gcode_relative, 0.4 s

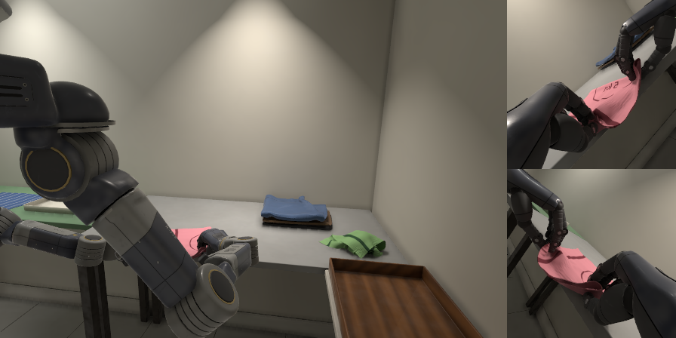R 517 -168 793, 30 52 -80, 41 69 60, 0, tips 17 45 120, 21 59 124, 4 60 124, -13 60 122, -28 62 109. L 470 -45 790, 58 -14 -80, -78 19 -60, 0, tips 13 -48 121, 16 -59 125, 4 -58 125, -13 -52 121, -28 -54 109. Base. Camera -215 -632 1259, 91 36 -21, 37 -93 2

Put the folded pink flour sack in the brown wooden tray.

T1 G91 G1 X-1.9 Y-3.0 Z0.4
T1 M100 (thumb) 0.3 6.0 -2.7
T1 M100 (index) -0.6 -4.0 -1.8
T1 M100 (middle) 0.8 -4.3 -0.8
T1 M100 (ring) 0.0 -4.4 -0.9
T1 M100 (little) -0.4 -4.2 0.0
